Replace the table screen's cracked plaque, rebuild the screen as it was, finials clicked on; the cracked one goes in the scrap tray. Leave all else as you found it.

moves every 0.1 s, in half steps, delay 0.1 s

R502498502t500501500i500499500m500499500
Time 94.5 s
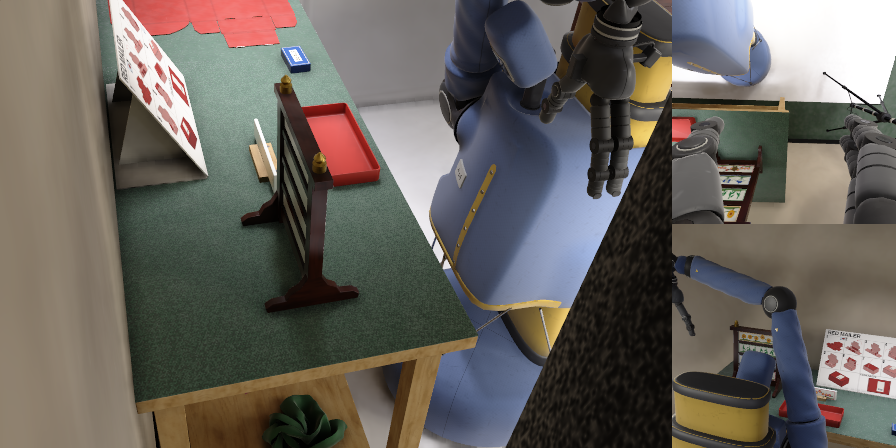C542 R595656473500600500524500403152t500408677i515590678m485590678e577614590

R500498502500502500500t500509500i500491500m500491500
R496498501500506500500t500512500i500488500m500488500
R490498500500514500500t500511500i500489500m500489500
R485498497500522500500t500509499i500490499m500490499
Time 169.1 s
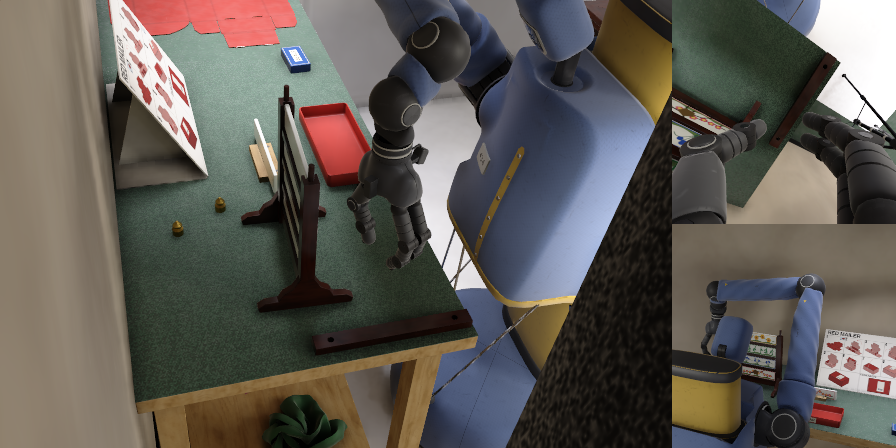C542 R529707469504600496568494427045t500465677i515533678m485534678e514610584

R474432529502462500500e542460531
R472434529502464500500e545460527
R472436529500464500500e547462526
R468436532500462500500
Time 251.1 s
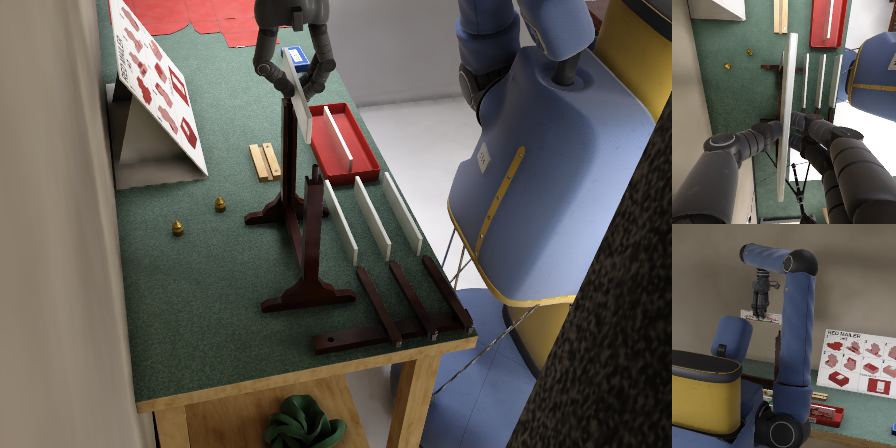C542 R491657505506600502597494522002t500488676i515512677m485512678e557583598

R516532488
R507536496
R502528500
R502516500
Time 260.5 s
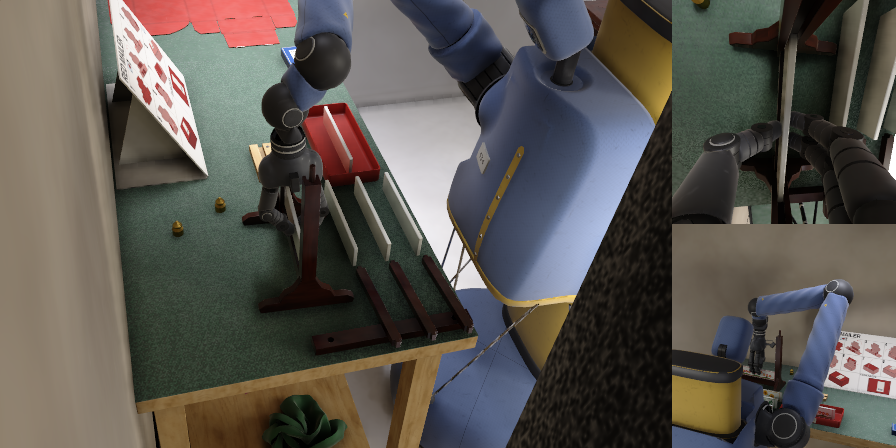C542 R491730503508600502597491522002t500487676i515512678m485512678e504614610

R502488498t500497500i500503500m500503500
R502476500t500496500i500504500m500504500
R504460499t500488500i500512500m500513500
R506450499t500487500i500512500
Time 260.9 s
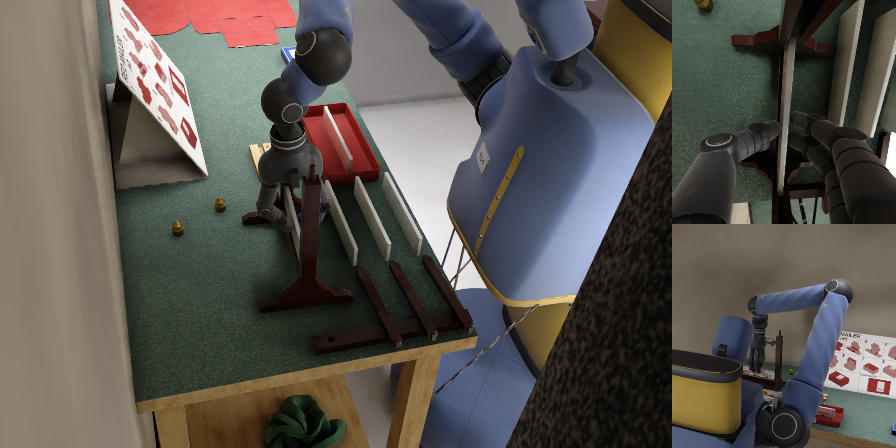C542 R491726503508600502597491522011t500483676i515516678m485516678e505613610

R511452495
R523460493500500500500
R548470485498500500500e516486500
R573478479498498500500
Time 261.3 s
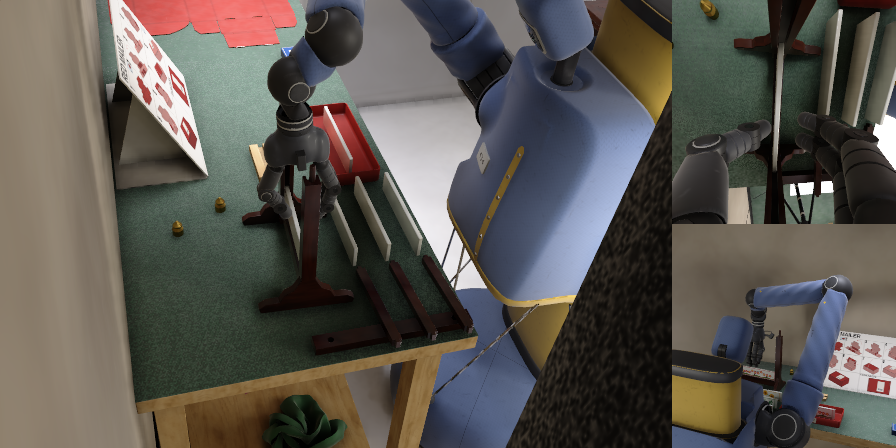C542 R495717502508600502597492522033t500471676i515527678m485527678e509609611

R592488473496498501500
R602500468496498499500
R604510470494498499500e491508488
R603518468494498499500e490510482
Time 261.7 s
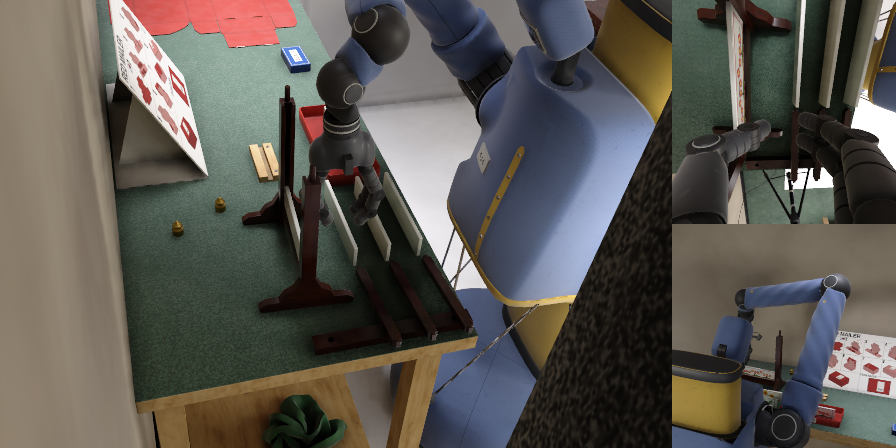C542 R515716496507600499597493523034t500471676i515528678m485527678e511608610

R602524468494496499500e486516475
R600530469494496499500e485520469
R600534471494498499500e483520463
R598538471493498497500e486520456
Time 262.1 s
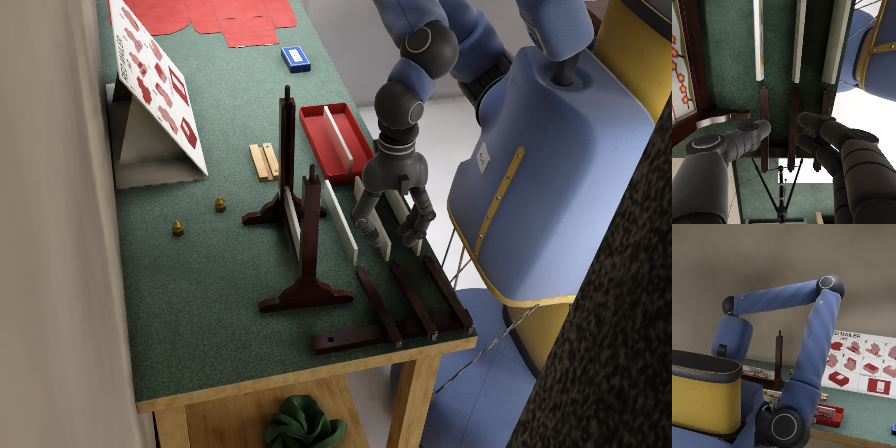C542 R535721490506600495597495526034t500471676i515528678m485527678e510609603

R590542471493498497500
R581542475496498499500
R569536480496498499500
R554532484
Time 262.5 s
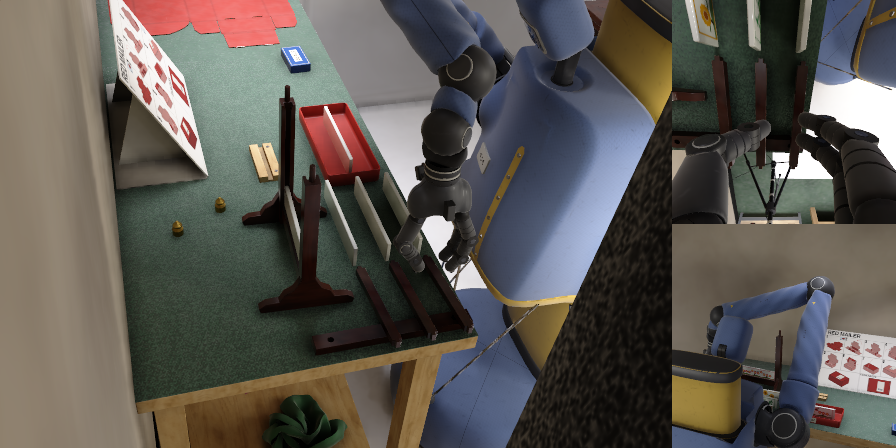C542 R556731484506599491596496527034t500471676i515528678m485527678e509613592

R536526488
R521520493
R509516496
R504514499
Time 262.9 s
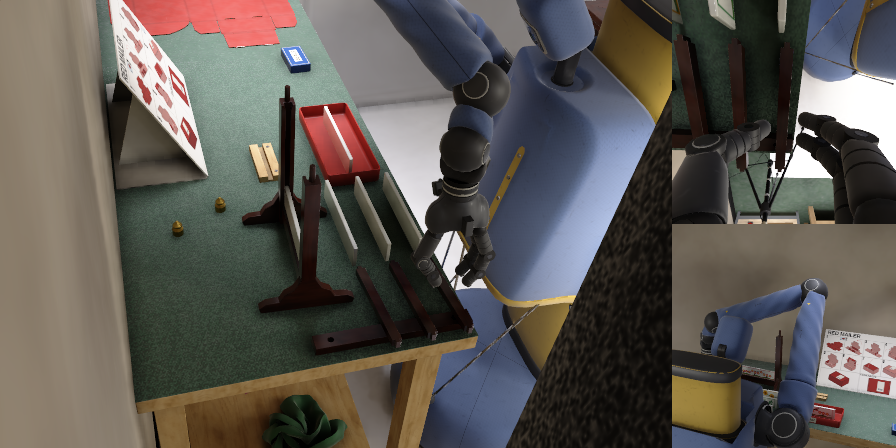C542 R563736481507599490596496527034t500471676i515528678m485527678e508615585

R502508500
hold
hold
R502508500t500504500i500496500m500496500e498500500
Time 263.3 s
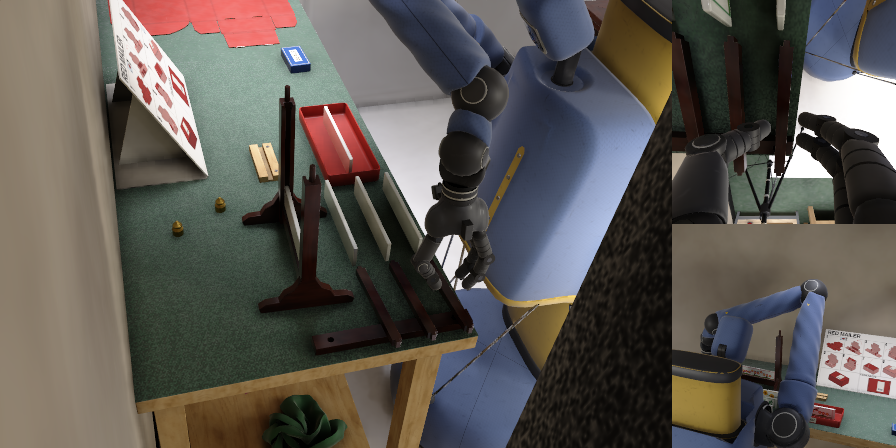C542 R563738481507599490596496527034t500471676i515528678m485527678e507617584

R500518502500498500500i500495500m500495500
R500526502t500504500i500495500m500495500
R500532502t500504500i500495500m500495500
R502526500t500504500i500495500m500495500
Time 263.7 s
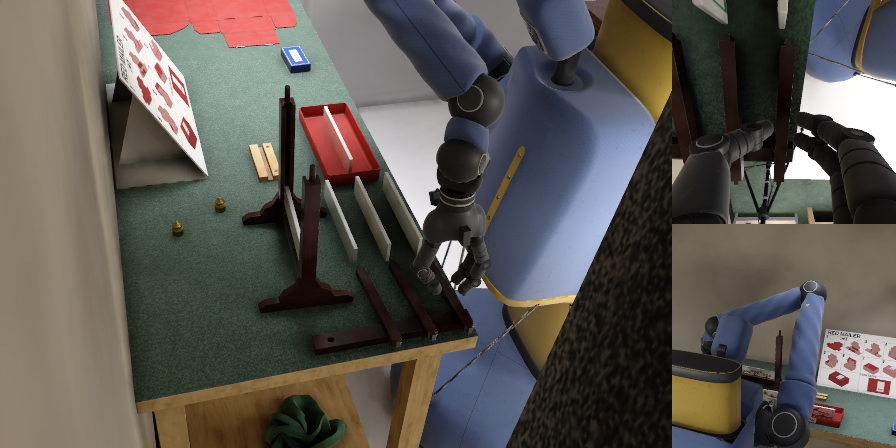C542 R563743482508599490596495528025t500475676i515523678m485523678e506618583

R502516500t500504500i500495500m500495500
R502506500t500504500i500495500m500495500
Rt500504500i500495500m500495500
Rt500499500i500495500m500495500
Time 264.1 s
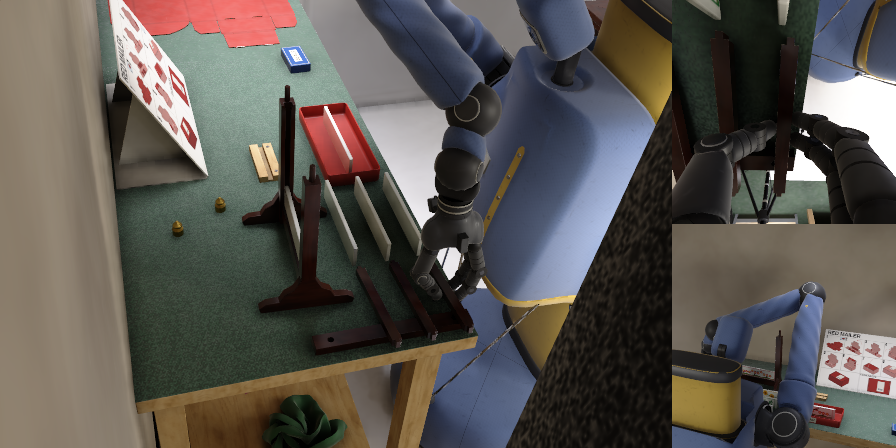C542 R563746482508599490596495528017t500479676i515518678m485518678e505620581

Rt500505498i500496498m500496498
Rt500515494i500489495m500489495
Rt500526488i500484492m500483492
Rt500527487i500482492m500481492
Ri500481492
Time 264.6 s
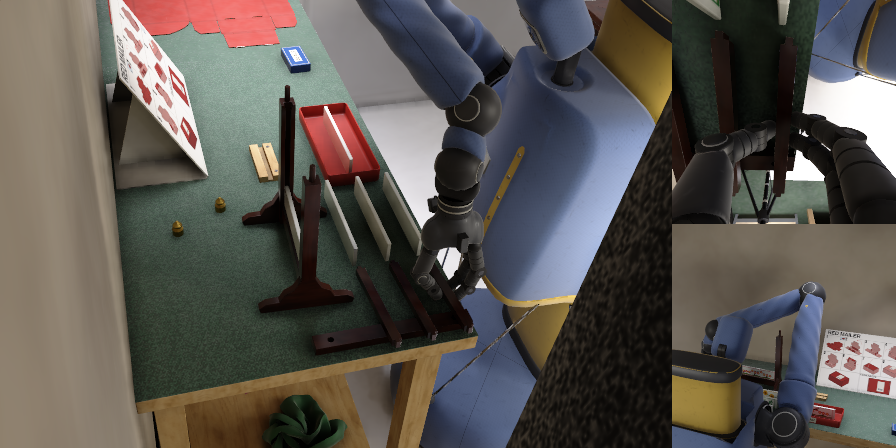C542 R563746482508599490596496528013t500480676i515516678m485515678e505620581

Rt500525488
R502490500m500480491
R502478498
R499464488
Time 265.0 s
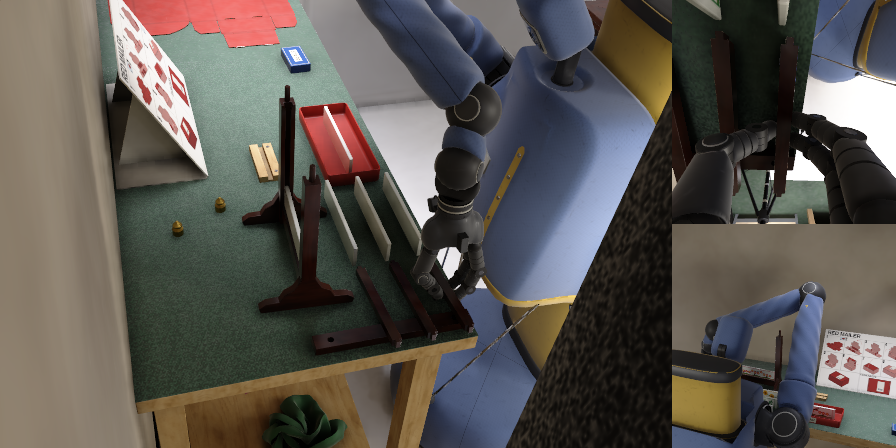C542 R563746482508599490596496528012t500481676i515516677m485515678e505620581

R496454481e517480511
R479438478e518476523
R461424480498502500500e514474536
R446418490e509474549
